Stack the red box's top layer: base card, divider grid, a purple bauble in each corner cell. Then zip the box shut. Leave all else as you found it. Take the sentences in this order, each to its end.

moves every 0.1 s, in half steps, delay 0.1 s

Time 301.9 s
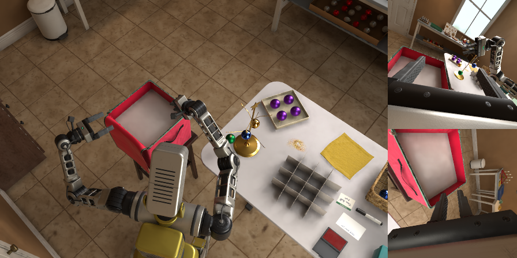C560 R465863490445567550451425545022e530874421 L392854466583507556555469422110e351910396

hold
hold
hold
hold
hold
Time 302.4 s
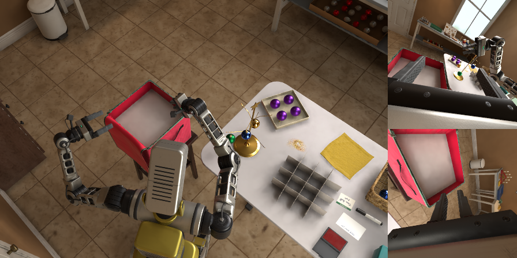C560 R465861490445567550451426545022e530871421 L392851466583507556555469422110e352907395

R537520475493510496500
R573540451488522492500
R593550438484528491500e568546474 L502498499
R592550436482528490500e560544472
R590550437482528490500e564538467
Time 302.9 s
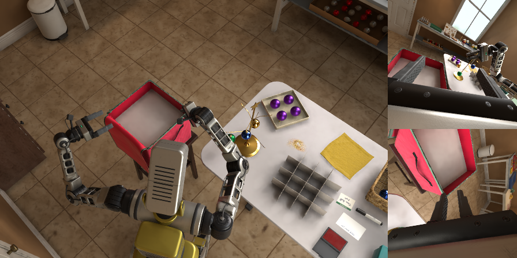C560 R480868480456573552456432559022e540878417 L392851466583507556555469422110e352907395

R590550435482528490500e581514459
R589550432481528492500e596492449
R589550432481528492500e599480442
R587550432482528490500e590480437
R587550430482526490500e578486433
